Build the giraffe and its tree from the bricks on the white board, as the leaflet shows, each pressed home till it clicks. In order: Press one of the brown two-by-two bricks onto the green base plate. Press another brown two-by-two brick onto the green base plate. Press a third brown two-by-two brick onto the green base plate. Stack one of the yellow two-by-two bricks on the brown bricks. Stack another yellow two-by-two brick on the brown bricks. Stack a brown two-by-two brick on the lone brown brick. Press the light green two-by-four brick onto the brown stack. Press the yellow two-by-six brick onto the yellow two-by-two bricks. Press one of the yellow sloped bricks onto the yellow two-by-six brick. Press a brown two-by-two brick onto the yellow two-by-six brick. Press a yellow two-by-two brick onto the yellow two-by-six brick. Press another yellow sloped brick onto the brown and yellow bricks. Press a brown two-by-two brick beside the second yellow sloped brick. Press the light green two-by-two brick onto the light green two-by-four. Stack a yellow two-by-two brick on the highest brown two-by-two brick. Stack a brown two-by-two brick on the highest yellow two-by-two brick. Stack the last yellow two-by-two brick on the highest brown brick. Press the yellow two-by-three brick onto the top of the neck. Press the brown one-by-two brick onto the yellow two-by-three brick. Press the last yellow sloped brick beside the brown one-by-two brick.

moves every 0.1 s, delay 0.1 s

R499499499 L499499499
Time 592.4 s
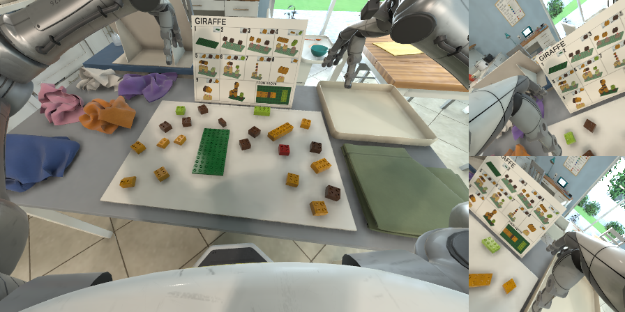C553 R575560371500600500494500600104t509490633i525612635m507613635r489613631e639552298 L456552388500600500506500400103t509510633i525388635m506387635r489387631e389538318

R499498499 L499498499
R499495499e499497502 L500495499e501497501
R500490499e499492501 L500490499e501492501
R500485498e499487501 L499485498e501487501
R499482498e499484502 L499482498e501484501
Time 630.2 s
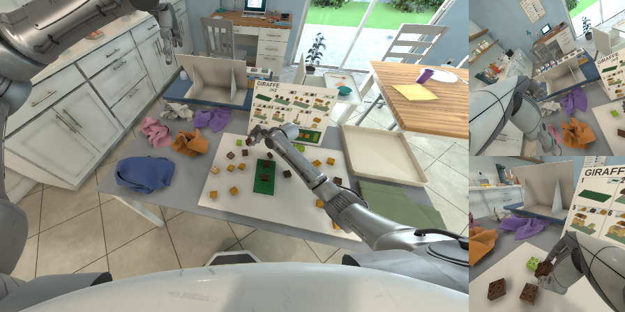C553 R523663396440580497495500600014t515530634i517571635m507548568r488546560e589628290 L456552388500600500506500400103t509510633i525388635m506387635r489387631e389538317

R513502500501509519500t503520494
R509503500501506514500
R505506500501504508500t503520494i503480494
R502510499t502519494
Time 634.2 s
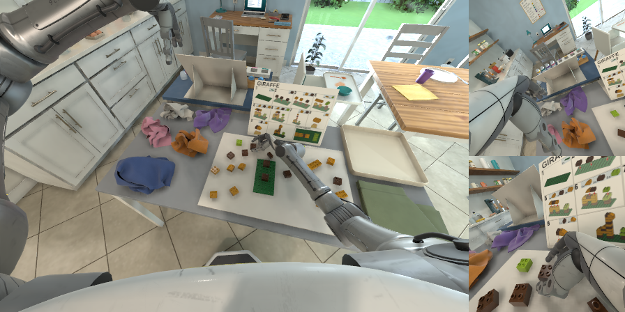C553 R528672397419557508510500600029t513519634i516582636m507547580r489543571e588632282 L456552388500600500506500400103t509510633i525388635m506387635r489387631e389538317

R500480500500497498500
R499489501500490495500
R498495502500482490500
R498497502501476485500
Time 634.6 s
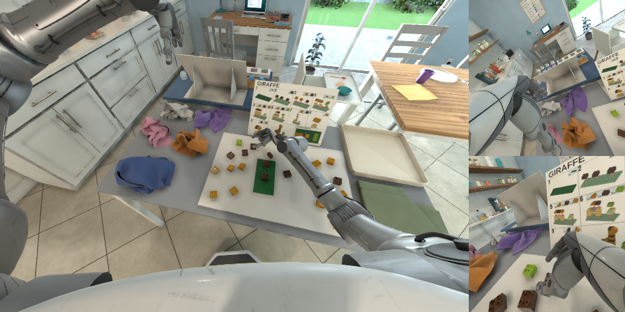C553 R528664397420560503504500600029t513519634i516582636m507547580r489543571e592630285 L456552388500600500506500400103t509510633i525388635m506387635r489387631e389538318

R498497502504470482500
R497496502506465479500
R496496502510461478500
R495496500513459479500
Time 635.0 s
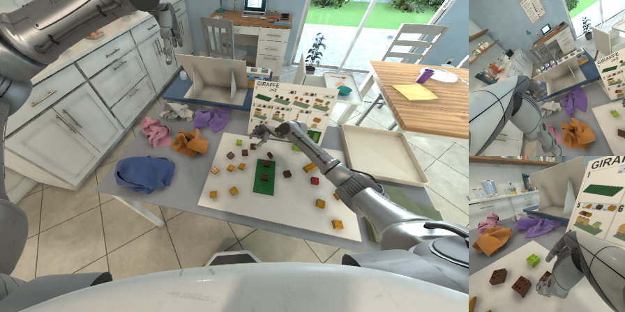C553 R527665397442579478463499593029t513519634i516582636m507547580r489543571e596615303 L456552388500600500506500400103t509510633i525388635m506387635r489387631e389538317

R494496499516459480500
R495496498519460483500
R496497497519462487500
R497498496518466490500
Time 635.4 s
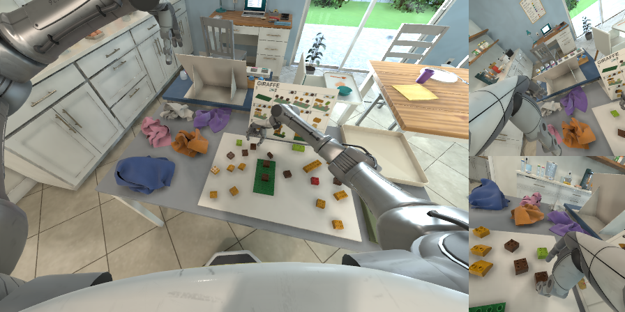C553 R527665397478594474421499562029t513519634i516582636m507547580r489543571e590603316 L456552388500600500506500400103t509510633i525388635m506387635r489387631e389538317

R498499496516471493500
R499499496513478496500
R500499497509486499500
R500499498504493500500
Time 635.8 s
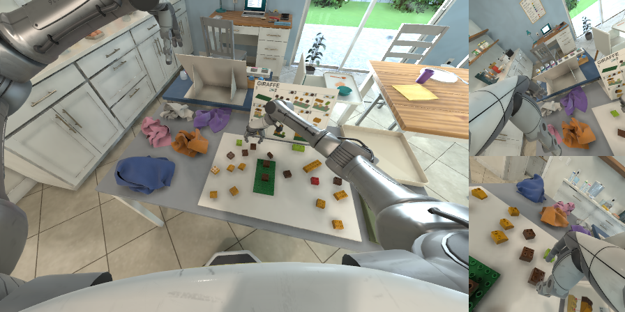C553 R526665397500600497401500515029t513519634i516582636m507547580r489543571e588601319 L456552388500600500506500400103t509510633i525388635m506387635r489387631e389538317

R500499499
hold
hold
hold
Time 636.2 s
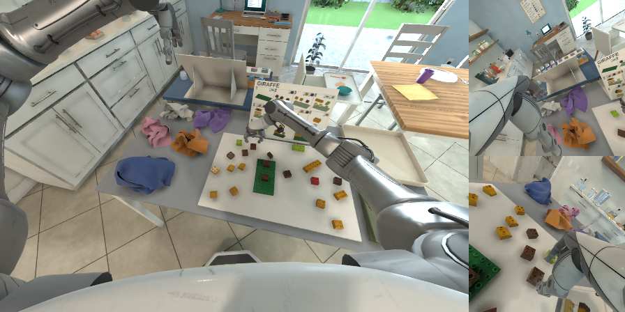C553 R526665397500600500400500509029t513519634i516582636m507547580r489543571e588601319 L456552388500600500506500400103t509510633i525388635m506387635r489387631e389538317

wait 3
R501499499
hold
hold
R500498498
hold
Rt500498501i501504501m500500504
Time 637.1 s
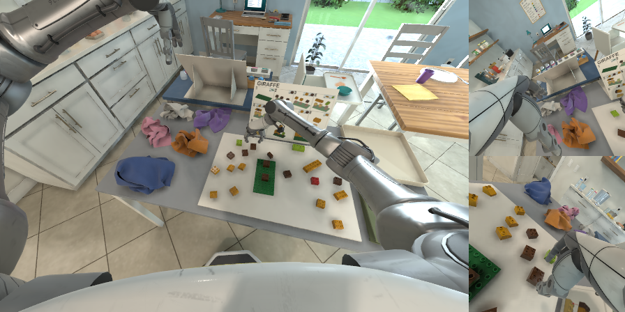C553 R527665397500600500400500509029t513519634i516582636m507547580r489543571e588601319 L456552388500600500506500400103t509510633i525388635m506387635r489387631e389538317

Rt498490502i501513502m499503520
Rt497479501i505519501m498525544
Rt496475498i506523498m499551549
Rt497481497i506515498m501561533
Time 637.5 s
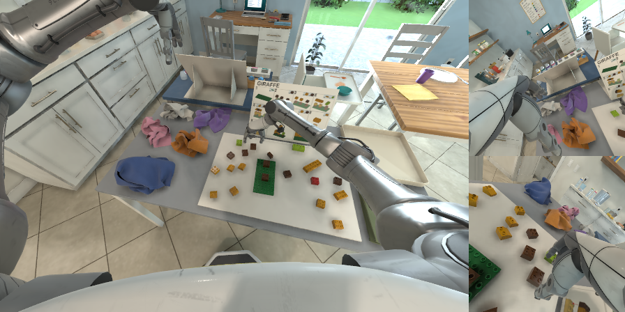C553 R527665397500600500400500509047t512509636i518595637m506550602r489543571e588601319 L456552388500600500506500400103t509510633i525388635m506387635r489387631e389538317

Ri505510498m502539511
Ri504505499m501521501
hold
Ri501501500m500505500
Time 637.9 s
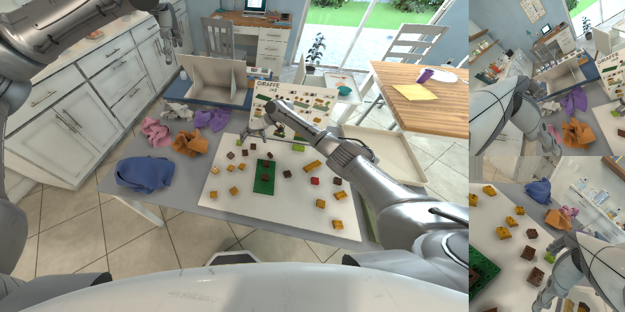C553 R527665397500600500400500509104t509490633i525612635m507610635r489543571e588601319 L456552388500600500506500400103t509510633i525388635m506387635r489387631e389538317

R502502498t501505501i500494501m500493500
R504506498t501509501i500490501m500489500
R504507498500501500500t502511500i500488500m500488500
R502504498t502510500i500490500m500490500
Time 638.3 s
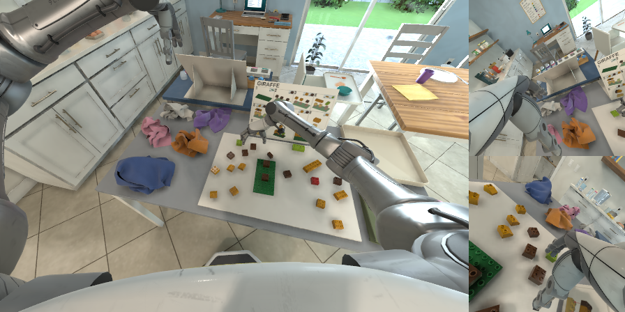C553 R528667397500600500400500509091t510497634i526605636m506604635r489543571e588601319 L456552388500600500506500400103t509510633i525388635m506387635r489387631e389538317

R500501498t502509500i500490500m500490500
Rt502510500i500490500m500489500
Rt502511500i500489500m500489500
Rt502510500i500489500m500489500
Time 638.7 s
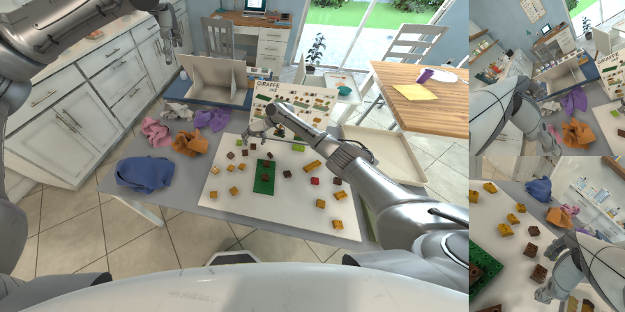C553 R528668397500600500401500510070t511507634i526593636m506593635r489543571e588602318 L456552388500600500506500400103t509510633i525388635m506387635r489387631e389538317

Rt501509500i500495500m500495500
Rt500503500i500495500m500496500
Rt500503500i500498500
R500500499t500502500i500497500m500497500
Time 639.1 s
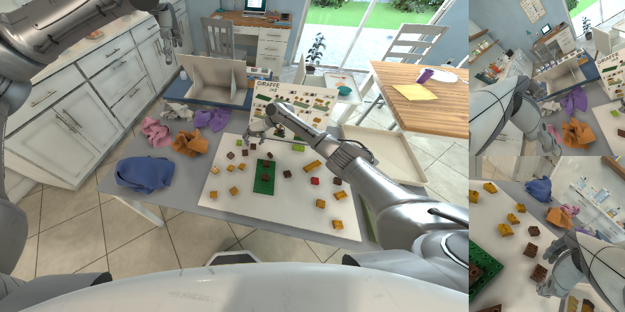C553 R528668397500600500401500510049t513518634i526583636m506583635r489543571e588602318 L456552388500600500506500400103t509510633i525388635m506387635r489387631e389538317

R500506499t500500501m500499500
R499512500t500503500i500495500m500496500
R499512500t501506500i500492500m500493500
R499507499t502509500i500490500m500490500
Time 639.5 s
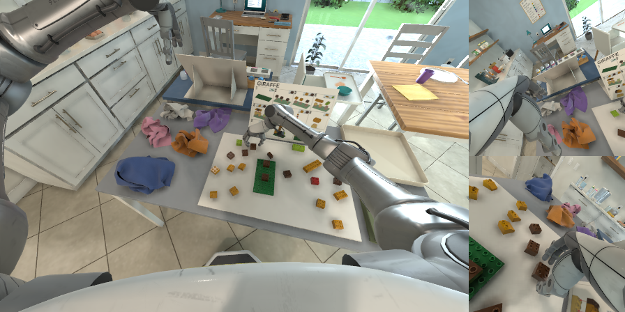C553 R528672397500600500401500510043t513520634i526579636m506579635r489543571e586602319 L456552388500600500506500400103t509510633i525388635m506387635r489387631e389538317

R500503498t502511500i500494500m500495500
Rt501504500i500494500m500495500
Rt500503499i500497499m500498499
Rt501514496i499491497m500492497r500501498
R500498499t503527491i498486495m500487494r500500497
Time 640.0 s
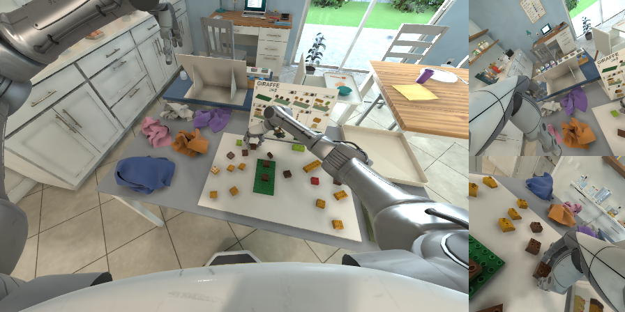C553 R527673397500600500401500510029t515526635i526571636m506572636r489543571e585603319 L456552388500600500506500400103t509510633i525388635m506387635r489387631e389538317

R500495499t503533489i498484495m500485494r500500497
R500489497t503531489r500500497
R501483494t503531489i497484495m499485494r500500497
R502480484t503531489r500500497
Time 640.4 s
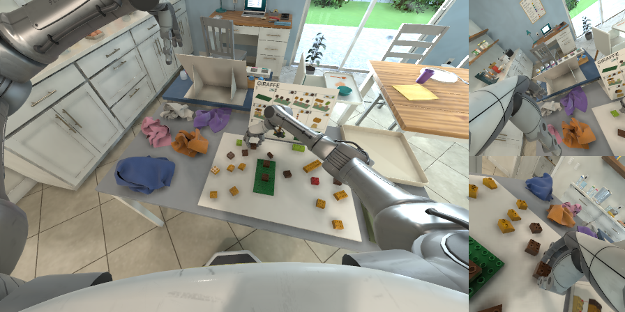C553 R527671397500600500401500510026t515528634i526570635m507571635r489543567e586603318 L456552388500600500506500400103t509510633i525388635m506387635r489387631e389538317

R503479471500501500500t503530489r500501497
R506479456500502500500t503528491i498485496m499486495r500501497
R507479446500502500500t502526491m499487495r500501497e544506469
R507482438499503501500t502525492i498486496r500501497
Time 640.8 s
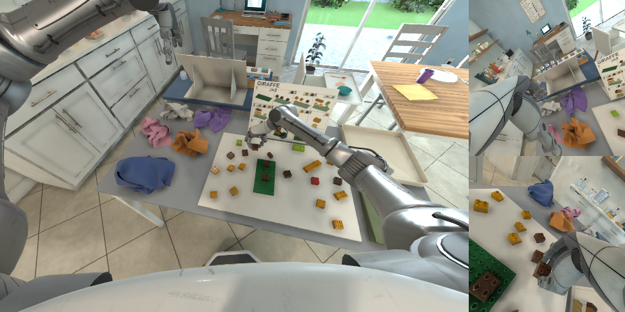C553 R529663386500600501401500512026t515529634i525570635m507571635r489544564e599605311 L456552388500600500506500400103t509510633i525388635m506387635r489387631e389538317

R507486433499503501500t502523493i498487496m500489496
R508493432499502500500t501522493i499488496r500501499
R508501433499502500500t501520494i499489496m500490496r500501499
R506509439498502501500t501519495i499489497
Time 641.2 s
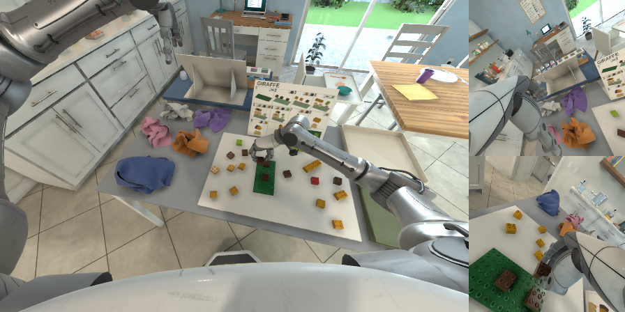C553 R532657359500600502401500516026t515528634i526570636m507571635r489545561e617607294 L456552388500600500506500400103t509510633i525388635m506387635r489387631e389538317

R505516446498502501500t501520494i498489497
R505520458499502500500t502524493i498488497m500489496
R503521469t502525492i498488496
R501519482t502526492i498487496m499488496
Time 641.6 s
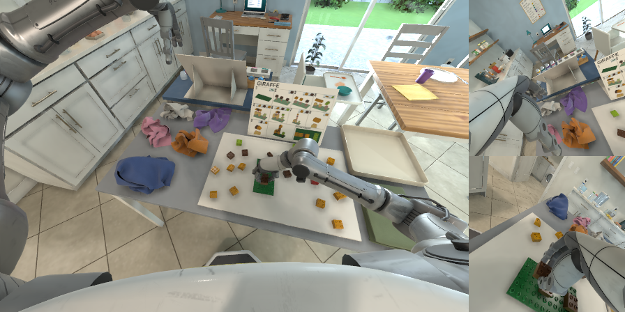C553 R535662337500600501402500519026t515528634i526570636m507571635r489546560e625612276 L456552388500600500506500400103t509510633i525388635m506387635r489387631e389538318

R500516492t502526492
R500510498t502526492m499488495
R499504500t502525492
Rt502525492
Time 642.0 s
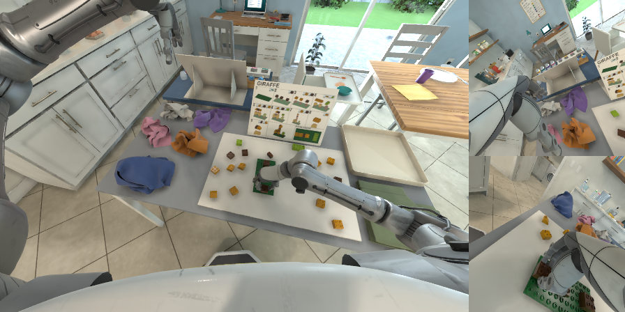C553 R535669332500600500402500519026t515528634i526570635m506570635r489546560e625614271 L456552388500600500506500400103t509510633i525388635m506387635r489387631e389538318

Rt502525492m500489496
Rt502525492
Rt502525492
Rt501525492
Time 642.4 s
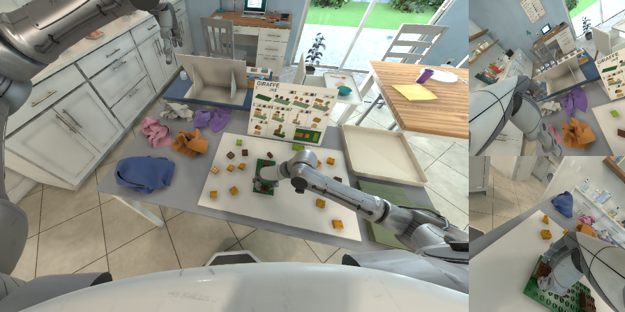C553 R535670332500600500402500519026t515528634i526570635m507570635r489546560e625614272 L456552388500600500506500400103t509510633i525388635m506387635r489387631e389538318

Rt501524492i498488496
Rt501524492
Rt501524493
Rt501524492
R499499499t502526492i498487496m499488495
Rt501525492
Rt501525492
Rt501525492
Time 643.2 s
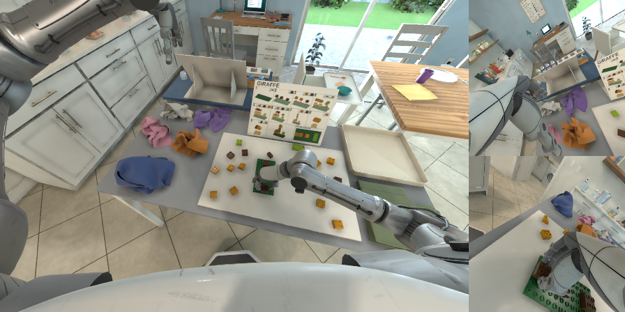C553 R535670332500600500402500519026t515528634i525570635m506570635r489546560e625615272 L456552388500600500506500400103t509510633i525388635m506387635r489387631e389538318

Rt501525492i499487496
R500500499500501500500t501525492
Rt501525492
R499500499500501500500t501525492
Rt501525492i498488496
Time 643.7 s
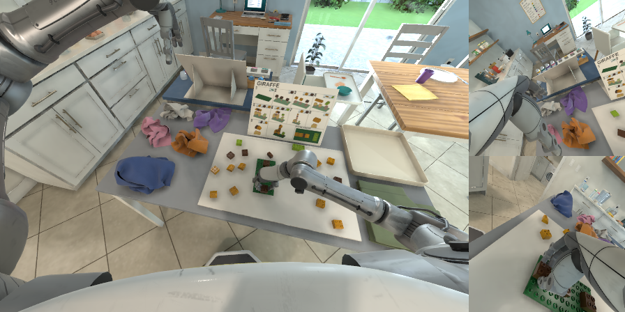C553 R535670332500600500402500520026t515528634i526570635m507570635r489546560e625615271 L456552388500600500506500400103t509510633i525388635m506387635r489387631e389538318

R499501499t501525492
R499502500t501525492
R499504500t501525492
R500505499t501525492
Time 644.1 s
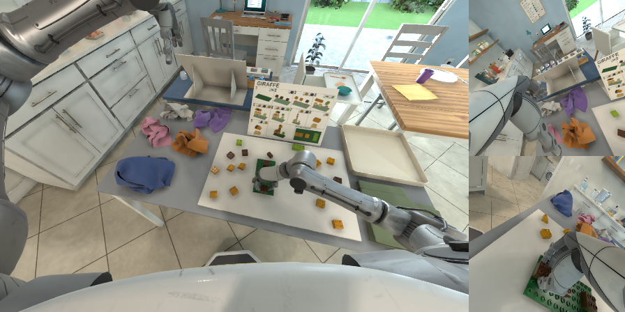C553 R534671333500600500402500521026t515528634i526570635m507570635r489546560e624615271 L456552388500600500506500400103t509510633i525388635m506387635r489387631e389538318

R500506498t501526492
R501508498t501527491i498487496
R501507498t501528491
Rt501528491
